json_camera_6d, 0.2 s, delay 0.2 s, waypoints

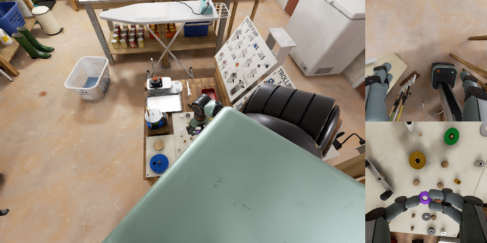R 81 56 914, 0 54 84, -96 24 -15, 13, tips 0 -19 130, 12 12 131, -12 11 130. L -599 326 489, 0 55 84, 64 -64 42, 126, tips 0 75 145, 12 -74 147, -12 -74 147. Base. Head -50 57. Camera 1674, 0 -55 -84
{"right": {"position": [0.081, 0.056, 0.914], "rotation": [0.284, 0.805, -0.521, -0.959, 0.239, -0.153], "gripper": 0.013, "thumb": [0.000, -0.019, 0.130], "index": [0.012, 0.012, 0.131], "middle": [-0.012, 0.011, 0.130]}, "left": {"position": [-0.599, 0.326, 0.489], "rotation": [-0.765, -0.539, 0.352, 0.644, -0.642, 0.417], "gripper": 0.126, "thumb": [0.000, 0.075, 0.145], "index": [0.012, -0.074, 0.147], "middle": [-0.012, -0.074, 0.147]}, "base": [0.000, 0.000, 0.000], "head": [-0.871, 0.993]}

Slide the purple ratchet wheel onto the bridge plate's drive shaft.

{"right": {"position": [-0.049, -0.021, 0.869], "rotation": [0.583, 0.682, -0.442, -0.812, 0.489, -0.318], "gripper": 0.000, "thumb": [0.000, -0.015, 0.128], "index": [0.012, 0.008, 0.130], "middle": [-0.012, 0.009, 0.129]}, "left": {"position": [-0.600, 0.327, 0.490], "rotation": [-0.765, -0.539, 0.352, 0.644, -0.642, 0.416], "gripper": 0.126, "thumb": [0.000, 0.075, 0.145], "index": [0.012, -0.074, 0.147], "middle": [-0.012, -0.074, 0.147]}, "base": [0.000, 0.001, 0.001], "head": [-0.871, 0.993]}
